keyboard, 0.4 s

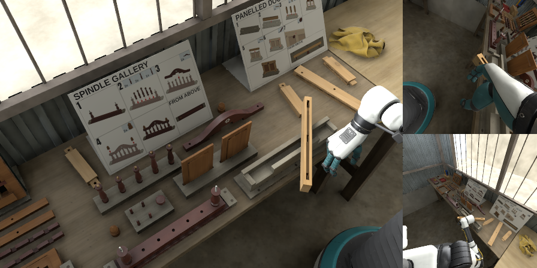R 418 932 537, 20 97 -11, -91 15 -40, 56, tips 15 11 124, 24 82 125, 6 82 125, -10 40 66, -22 39 60. Base. Camera 1051, 0 82 58, 100 0 0

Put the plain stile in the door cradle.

> a55 r39 w59 i6 e19 j8
